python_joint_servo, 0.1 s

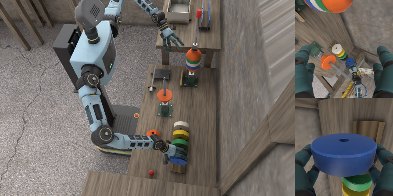R joints 45 62 -80 81 -137 28 45, 551 -391 744, 57 0 -82, -82 -1 -57, 100, tips 19 -58 131, 19 58 132, -19 50 134, -19 -51 134. L joints 1 106 -16 129 -69 22 -13, 460 242 1012, 52 -52 -67, 59 -35 73, 112, tips 19 66 131, 19 -66 131, -19 -66 131, -19 66 131. Torso joints 715. Base. Camera 556 -884 2125, -16 53 -83, 98 16 -8
right.servo_j([0.779, 1.078, -1.396, 1.422, -2.395, 0.483, 0.790])
right.gripper.move(0.100)
right.move_thumb(0.019, -0.058, 0.131)
right.move_index(0.019, 0.058, 0.132)
right.move_middle(-0.019, 0.050, 0.134)
right.move_ring(-0.019, -0.051, 0.134)
left.servo_j([0.010, 1.851, -0.276, 2.254, -1.201, 0.377, -0.227])
left.gripper.move(0.112)
left.move_thumb(0.019, 0.066, 0.131)
left.move_index(0.019, -0.066, 0.131)
left.move_middle(-0.019, -0.066, 0.131)
left.move_ring(-0.019, 0.066, 0.131)
torso.move(0.715)
base.move(0.000, 0.000, 0.000)

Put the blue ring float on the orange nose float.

right.servo_j([0.782, 1.081, -1.397, 1.425, -2.388, 0.482, 0.784])
right.gripper.move(0.084)
right.move_thumb(0.019, -0.049, 0.133)
right.move_index(0.019, 0.044, 0.134)
right.move_middle(-0.019, 0.044, 0.134)
right.move_ring(-0.019, -0.044, 0.134)
left.servo_j([0.011, 1.852, -0.277, 2.255, -1.201, 0.376, -0.227])
left.gripper.move(0.111)
left.move_middle(-0.019, -0.065, 0.131)
